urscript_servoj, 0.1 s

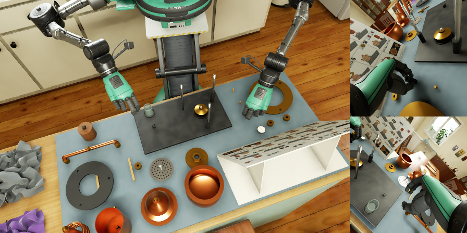R joints 58 72 -52 124 68 -57 23, 477 -198 173, 13 6 -99, 87 47 14, 30, tips 15 24 124, 23 70 125, 6 70 125, -10 40 66, -21 39 60. L joints 62 72 -72 110 76 -45 0, 482 239 48, 0 0 -100, -79 61 0, 10, tips 15 -34 124, 24 -60 125, 6 -58 125, -9 -40 59, -21 -40 54. Torso joints 310. Base. Camera 997 -41 929, -52 -1 -85, 9 99 -7
servoj([1.0180, 1.2637, -0.9026, 2.1646, 1.1786, -0.9948, 0.3966]) # right
rq_move(174) # right
set_thumb([0.015, 0.024, 0.124]) # right
set_index([0.023, 0.070, 0.125]) # right
set_middle([0.006, 0.070, 0.125]) # right
set_ring([-0.010, 0.040, 0.066]) # right
set_little([-0.021, 0.039, 0.060]) # right
servoj([1.0757, 1.2492, -1.2538, 1.9173, 1.3298, -0.7796, 0.0071]) # left
rq_move(227) # left
set_thumb([0.015, -0.034, 0.124]) # left
set_index([0.024, -0.060, 0.125]) # left
set_middle([0.006, -0.058, 0.125]) # left
set_ring([-0.009, -0.040, 0.059]) # left
set_little([-0.021, -0.040, 0.054]) # left
set_torso([0.310])
set_base([0.000, 0.000, 0.0000])

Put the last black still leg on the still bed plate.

rq_move(175) # right
set_index([0.023, 0.069, 0.125]) # right
servoj([1.0796, 1.2549, -1.2497, 1.9251, 1.3343, -0.7861, 0.0085]) # left
rq_move(255) # left
set_thumb([0.015, -0.041, 0.122]) # left
set_index([0.023, -0.056, 0.124]) # left
set_middle([0.006, -0.054, 0.123]) # left
set_ring([-0.010, -0.040, 0.058]) # left
set_little([-0.021, -0.040, 0.053]) # left
